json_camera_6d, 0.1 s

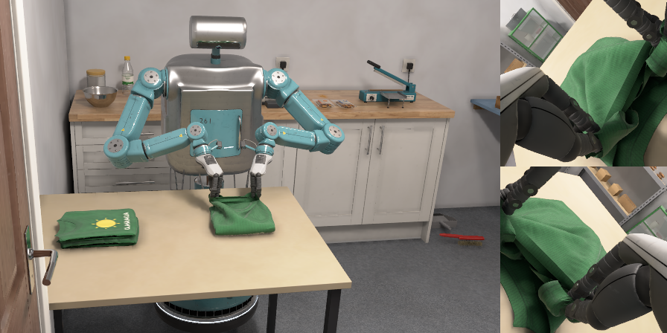R -121 96 1985, 0 96 27, 47 24 -85, 0, tips 14 37 125, 22 49 125, 3 46 125. L 18 94 2012, -6 96 26, 14 -25 96, 0, tips 15 -37 125, 21 -50 126, 3 -46 125. Base. Camera 856, 5 -94 -35
{"right": {"position": [-0.121, 0.096, 1.985], "rotation": [0.880, -0.129, 0.457, 0.475, 0.236, -0.848], "gripper": 0.000, "thumb": [0.014, 0.037, 0.125], "index": [0.022, 0.049, 0.125], "middle": [0.003, 0.046, 0.125]}, "left": {"position": [0.018, 0.094, 2.012], "rotation": [-0.988, -0.098, 0.124, 0.144, -0.248, 0.958], "gripper": 0.000, "thumb": [0.015, -0.037, 0.125], "index": [0.021, -0.050, 0.126], "middle": [0.003, -0.046, 0.125]}, "base": [0.000, 0.000, 0.000]}

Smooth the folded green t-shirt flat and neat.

{"right": {"position": [-0.124, 0.101, 1.998], "rotation": [0.880, -0.127, 0.458, 0.475, 0.253, -0.843], "gripper": 0.000, "thumb": [0.018, 0.065, 0.112], "index": [0.019, 0.031, 0.116], "middle": [0.005, 0.039, 0.120]}, "left": {"position": [0.017, 0.099, 2.024], "rotation": [-0.988, -0.096, 0.122, 0.143, -0.262, 0.954], "gripper": 0.000, "thumb": [0.018, -0.066, 0.112], "index": [0.019, -0.030, 0.117], "middle": [0.005, -0.038, 0.121]}, "base": [0.000, 0.000, 0.000]}
